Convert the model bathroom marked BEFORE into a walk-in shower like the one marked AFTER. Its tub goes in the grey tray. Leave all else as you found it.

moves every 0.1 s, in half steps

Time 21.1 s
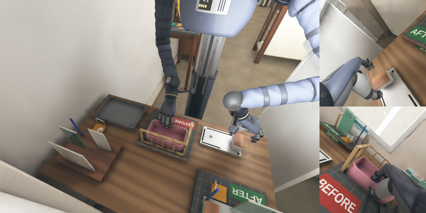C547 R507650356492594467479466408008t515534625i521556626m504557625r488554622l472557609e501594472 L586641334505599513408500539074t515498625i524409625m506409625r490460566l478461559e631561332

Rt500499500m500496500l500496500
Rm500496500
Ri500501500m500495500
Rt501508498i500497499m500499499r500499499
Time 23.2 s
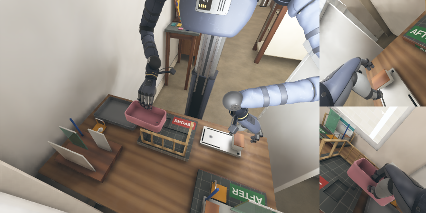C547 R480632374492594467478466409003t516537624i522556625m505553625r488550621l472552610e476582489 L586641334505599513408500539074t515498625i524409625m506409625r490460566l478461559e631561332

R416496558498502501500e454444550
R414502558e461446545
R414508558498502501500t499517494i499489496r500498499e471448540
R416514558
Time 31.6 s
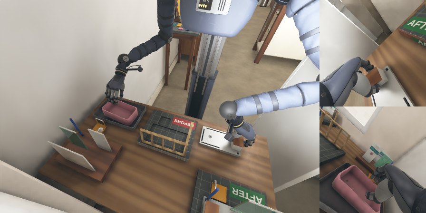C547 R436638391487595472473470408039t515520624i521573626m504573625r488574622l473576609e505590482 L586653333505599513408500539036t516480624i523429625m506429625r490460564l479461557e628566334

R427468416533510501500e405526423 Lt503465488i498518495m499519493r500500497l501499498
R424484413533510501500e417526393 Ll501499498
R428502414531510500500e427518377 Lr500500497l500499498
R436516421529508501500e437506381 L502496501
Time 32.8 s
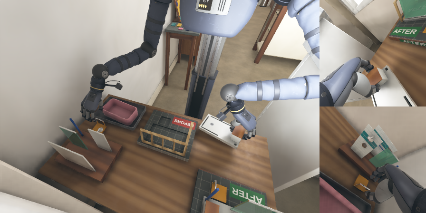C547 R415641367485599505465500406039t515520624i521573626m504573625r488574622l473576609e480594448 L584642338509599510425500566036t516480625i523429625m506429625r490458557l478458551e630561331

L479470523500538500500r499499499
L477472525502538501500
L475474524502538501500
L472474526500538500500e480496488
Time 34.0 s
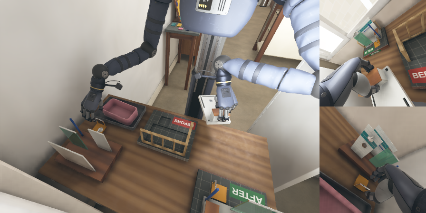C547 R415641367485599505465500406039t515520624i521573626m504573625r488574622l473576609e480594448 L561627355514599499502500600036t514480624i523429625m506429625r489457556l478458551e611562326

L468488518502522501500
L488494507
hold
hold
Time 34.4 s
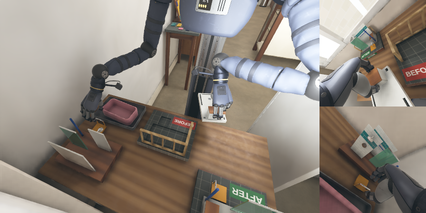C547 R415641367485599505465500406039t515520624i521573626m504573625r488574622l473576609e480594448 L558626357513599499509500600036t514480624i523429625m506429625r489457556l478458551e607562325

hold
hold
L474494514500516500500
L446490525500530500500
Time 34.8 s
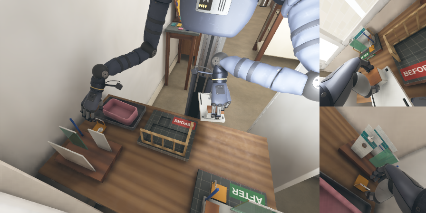C547 R415641367485599505465500406039t515520624i521573626m504573625r488574622l473576609e480594448 L556626358513599498513500599036t514480624i523429625m506429625r489457556l478458551e605562325

L430488531501538498500e430498498
L428490530501538498500e428492497
L426492530502538501500e432488500
L424494529502538501500e435488503
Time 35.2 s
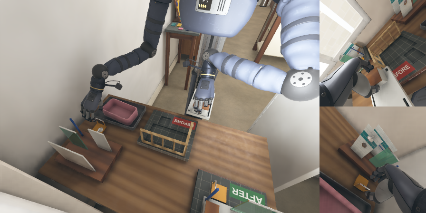C547 R415641367485599505465500406039t515520624i521573626m504573625r488574622l473576609e480594448 L539624364512599494543500590036t514480624i523429625m506429625r489457556l478458551e590561325

L422496527502538501500e437486504
L421498524502538501500e438484506
L418500521502538501500e444482508
L416504521502538501500e450484509
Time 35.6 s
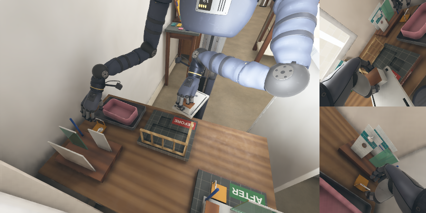C547 R415641367485599505465500406039t515520624i521573626m504573625r488574622l473576609e480594448 L521625369511599491566500575036t514480624i523429625m506429625r489457556l478458551e577558326

L417506517502538501500e463494513
L420510514500538500500e476504512
L425512509499536502500e486510513
L429514504501536502500e489506510
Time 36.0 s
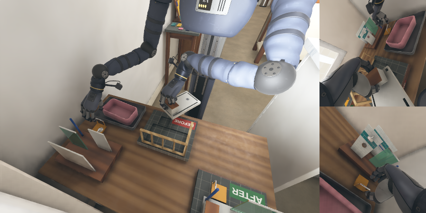C547 R415641367485599505465500406039t515520624i521573626m504573625r488574622l473576609e480594448 L506627371508599488582500557036t514480624i523429625m506429625r489457556l478458551e571558329

L432516498502538501500e482492504
L437518496502538501500e478480498
L444520491502538501500e478478496
L452520487500538500500
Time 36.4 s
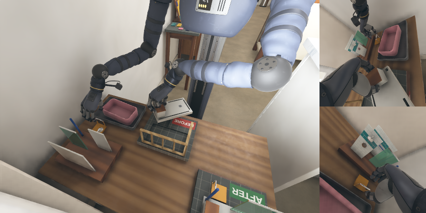C547 R415641367485599505465500406039t515520624i521573626m504573625r488574622l473576609e480594448 L491632370504599487596500528036t514480624i523429625m506429625r489457556l478458551e567555329

L462522481500538500500e497488495
L468520479502538501500e505496495
L478522475502538501500
L483520471500536500500
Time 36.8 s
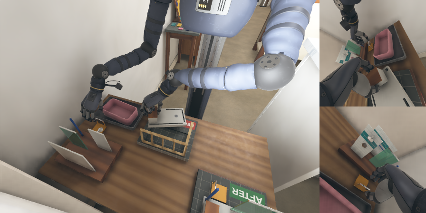C547 R415641367485599505465500406039t515520624i521573626m504573625r488574622l473576609e480594448 L484637366500599486600501500036t514480624i523429625m506429625r489457556l478458551e566553328

L490520468500536500500e501480488
L496518468501538498500t503464488e505484489
L505518466501536498500e507482488
L509514467500534500500e501478488
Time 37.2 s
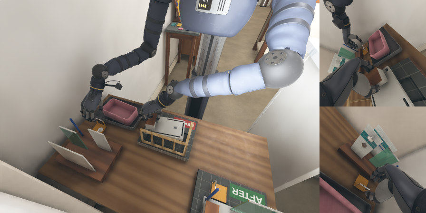C547 R415641367485599505465500406039t515520624i521573626m504573625r488574622l473576609e480594448 L484641359496599487597500474036t514480624i523429625m506429625r489457556l478458551e567550326

L511512474500526500500e496478491
L509508482500518500500e493484494
L505502491e495488497
hold
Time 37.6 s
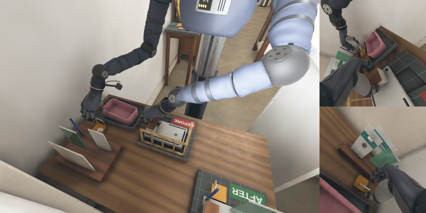C547 R415641367485599505465500406039t515520624i521573626m504573625r488574622l473576609e480594448 L485643355494599487593501463036t514480624i523429625m506429625r489457556l478458551e567546324

hold
L502498501499500498500
hold
hold
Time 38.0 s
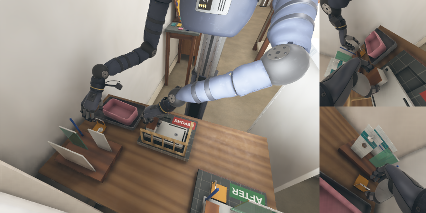C547 R415641367485599505465500406039t515520624i521573626m504573625r488574622l473576609e480594448 L485643355495599487593500463036t514480624i523429625m506429625r489457556l478458551e566546324

hold
L501500496504502499500
L499500487509502498500e486482498
L498502483509500496500
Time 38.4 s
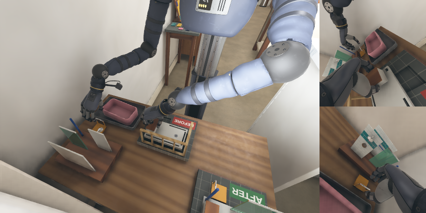C547 R415641367485599505465500406039t515520624i521573626m504573625r488574622l473576609e480594448 L485643354495600491593501463036t514480624i523429625m506429625r489457556l478458551e565544324

L499504487507500496500
L500508492
L501510496e503514503
L507508498e515520500
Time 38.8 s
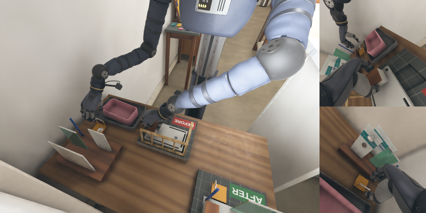C547 R415641367485599505465500406039t515520624i521573626m504573625r488574622l473576609e480594448 L485645352497600494593501462036t514480624i523429625m506429625r489457556l478458551e563543325

L510504494e511510497
L505506495499502498500e489494503
L499510498496502493500
L498510501491502495500
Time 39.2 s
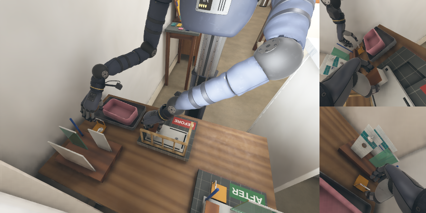C547 R415641367485599505465500406039t515520624i521573626m504573625r488574622l473576609e480594448 L485647351499600492592498461036t515480624i523429625m506429625r489457556l478458551e561543325

L501508504489502501500e531542502
L505506503489500503500
L506504502491500502500
L501504502496498501500
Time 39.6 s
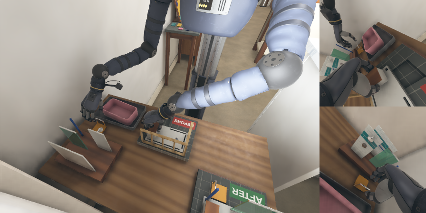C547 R415641367485599505465500406039t515520624i521573626m504573625r488574622l473576609e480594448 L486648352497599486592498461036t515480624i523429625m505429625r489457556l478458551e567551326

L499504502
L499502502
hold
hold
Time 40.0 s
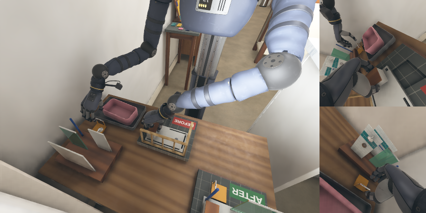C547 R415641367485599505465500406039t515520624i521573626m504573625r488574622l473576609e480594448 L485649352496599486593498462036t515480624i523429625m505429625r489457556l478458551e568552326

hold
hold
L500498500
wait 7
R501510502t500505500i500494500m500495500r500495500l500495500 Lt501474493i499512497m500513496
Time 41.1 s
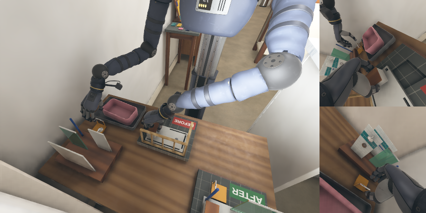C547 R415641367485599505465500406039t515520624i521573626m504573625r488574622l473576609e480594448 L486649352497599486593498462036t515480624i523429625m505429625r489457556l478458551e568552326

R501518502501502498500 Lt500492499i500504499m500504499
R501524502i500494500m500495500r500495500l500495500 Lt500501500i500499500m500499500
R500522500t499504500i500494500m500495500r500495500l500495500 Lt500502500i500498500m500498500
R502520501t499504500i500494500m500495500r500495500l500495500 L502500501t500503500i500496500m500497500
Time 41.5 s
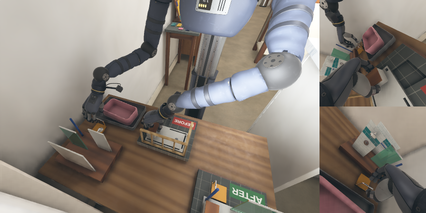C547 R415645367486599506464500407027t515525624i521567626m504567625r488568622l473570609e481594447 L485649352497599486593498462040t515483625i523428625m506428625r489457556l478458551e568552326

R502518501t500504500i500494500m500495500r500495500l500495500 Lt500504500i500495500m500496500r500500501
R500516500t500504500i500494500m500495500r500495500l500495500 Lt500511499i500487500m500488500r500502503l500500503
R500514500t500504500i500494500m500495500r500495500l500495500 Lt500515500i500482501m500483500r500502506l501502505
Rt500504500i500494500m500495500r500495500l500495500 Lt500512500i500487500r500501504l501502506
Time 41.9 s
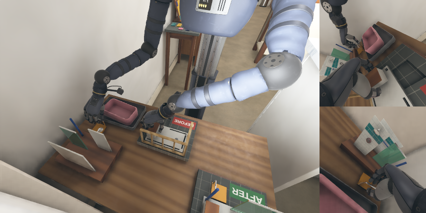C547 R416649367486599506464500407017t515529624i521560626m504562625r488563622l473564609e481594447 L486649352497599485592497462055t515489624i523419625m506420626r490459558l478458552e568552326

Rt500504500i500493500m500495500r500495500l500495500 Lt500506500l500501503
R500500500t500505500i500493500m500495500r500495500l500495500 L500500500m501497500r500500502l500500502
Rt500505500m500495500r500495500l500495500 Li501499500l500500502
Rt500505500m500495500r500495500l500495500
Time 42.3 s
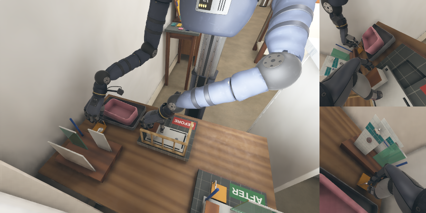C547 R416649367486599506464500407006t515534624i522553626m504556625r488557622l472558609e481594447 L486649352497599485592497462074t515498624i523409625m506409626r490459562l478460557e568552326

Rt500501500i499497499m500500499r500493500l500493500 Lr500500502
Rt501506498i499494498m500500499r500492500l500493500 Lr500500502
Rt501512496i499491497m500499499 Ll501501501
Rt502515495i499491497m500497499r500498499 Lr500500502
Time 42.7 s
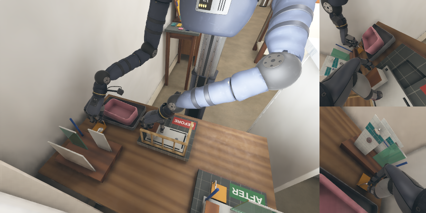C547 R416649367486599506464500407002t515535624i521551626m504554625r488549622l472550609e481594447 L486649352497599485592497462075t515498624i524408625m507409626r490459565l478460559e568552326

Ri499491496r500497499
Rt501515495i499490496m500497499
Rr500498499
R500498500r501497499
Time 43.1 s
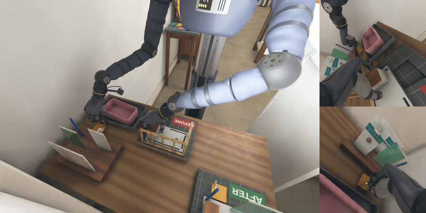C547 R416649367486599506464500407000t515536624i522550626m504551624r487548622l472549609e481594447 L486649352497599485592497462075t515498624i524408625m507409626r490459566l479461559e568552326

R500494500
R500486500
R499484502t501506498i499494498m500501500
R500482500t501503499i499498499r500504500l500504500
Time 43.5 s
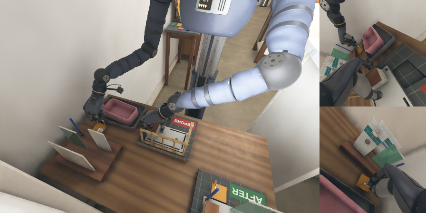C547 R416646367486599506464500407000t514542623i522549625m504551624r488546621l472549609e481594447 L486649352497599485592497462075t515498624i524408625m507409626r490459566l479461559e568552326

R500482500t502504499m500500501
R500488500t502506498i499496498m500499500
Rt502507498i499495498
Rt502508497i499494497m500499499
Rt502509497i499493497m500499499
Rt502505498i500494498m500499500
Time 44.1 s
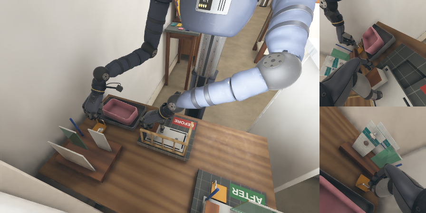C547 R416644367486599506464500407000t514542623i521550625m504551624r488550621l472553609e481594447 L486649352497599485592497462075t515498624i524408625m507409626r490459566l479461559e568552326

Rt502498501i500498500m500501501r500501500
hold
Ri500499499
Rt501500500
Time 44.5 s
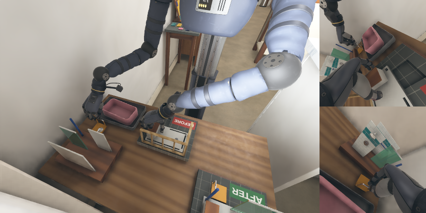C547 R416644367486599506464500407000t514540623i521550626m504552625r488550621l472553609e481594447 L486649352497599485592497462075t515498624i524408625m507409626r490459566l479461559e568552326

Rt501495501i501508502m500497497r500499500
Rt501483503i501525505m501490485r501491492l502497498
Rt500468503i497546502m502487466r503483472l508486485
Rt501460500i495548498m502494457r503488454l510482465
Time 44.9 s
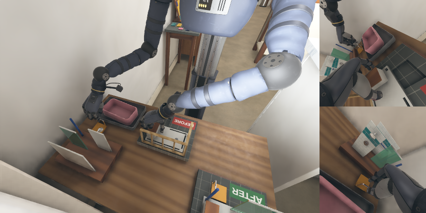C547 R416644367486599506464500407016t514524627i522569629m505541609r489541612l476548606e481594447 L486649352497599485592497462075t515498624i524408625m507409626r490459566l479461559e568552326

Rt501463497i496531497m501502466r501498457l504489458
Rt501477496i496519496r499505475l499500467
Ri498511496
Rm500501498r500500498
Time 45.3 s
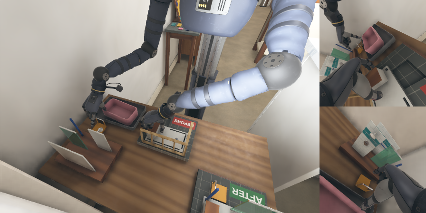C547 R416644367486599506464500407068t515489623i516601625m506543575r490539569l479538562e481594447 L486649352497599485592497462075t515498624i524408625m507409626r490459566l479461559e568552326

Rt500504501i499497500r500502497l500501498
Rt500511501i499488500
Rt500512501
Rt500512499i500494499
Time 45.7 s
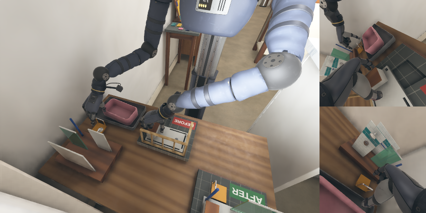C547 R416644367486599506464500407054t515498625i515591626m506544574r490540566l479539560e481594447 L486649352497599485592497462075t515498624i524408625m507409626r490459566l479461559e568552326

Rt500510494i500493489
Rt500511487i501489482
Rt500511484i501489484
Rt501510487i502491491
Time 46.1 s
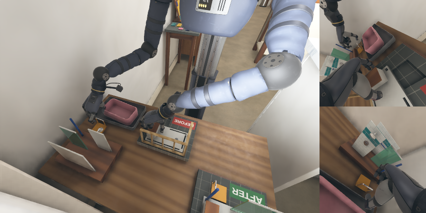C547 R416644367486599506464500407036t516510616i515580613m506544574r490540566l479539560e481594447 L486649352497599485592497462075t515498624i524408625m507409626r490459566l479461559e568552326

Rt501513493i501490498
Ri501490499
Rt501511499i500495499
Ri501495500
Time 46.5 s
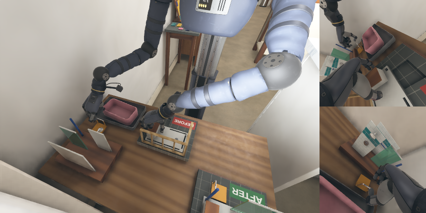C547 R416644367486599506464500407016t517525607i517568608m506544574r490540566l479539560e481594447 L486649352497599485592497462075t515498624i524408625m507409626r490459566l479461559e568552326

Rt499496499i500498499r500500499l500500499
Rt499494500i500497500r500499500
Rt500499500
Rt501502500
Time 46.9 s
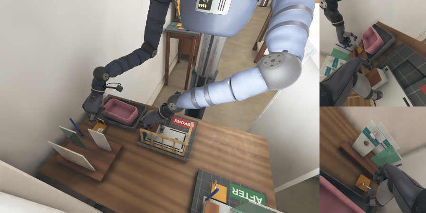C547 R416644367486599506464500407017t516523606i517566607m506544574r490540566l478539559e481594447 L486649352497599485592497462075t515498624i524408625m507409626r490459566l479461559e568552326

Rt501504500
R495504503t500501500i500499500r500501500
R488508505t500503499i500496499m500500499r500501499
R486512507499498502500t500503500i500499500m500500501r500501500
